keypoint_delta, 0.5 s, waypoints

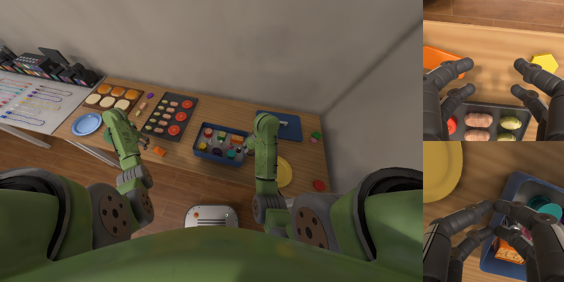R 212 696 328, -1 100 0, -99 -1 -10, 0, tips 18 -8 145, 18 7 145, -18 7 145, -18 -7 145. L -422 743 395, 1 100 -1, -98 1 19, 47, tips 19 32 147, 18 -32 146, -18 -32 147, -18 31 147. Base. Head 0 60. Camera 820, 0 87 49, 100 0 0

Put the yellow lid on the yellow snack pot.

R500500501505500498496500497t500498501i500502502m500503501r500497501 L415519526493499486505500521t500503500i500497500m500497500r500503500 B500500500 E499500
